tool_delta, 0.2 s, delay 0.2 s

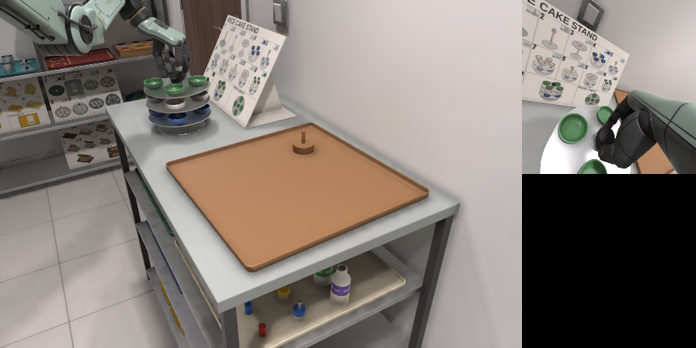R -271 383 1252, 0 100 0, 100 0 -8, 20, tips 16 29 149, 23 81 150, 8 54 84, -13 50 74. Base. Camera 562, -2 51 86, 100 3 0

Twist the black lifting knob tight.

R501500499500500500506t500496500i500505500m500500500r500500500 B500500500
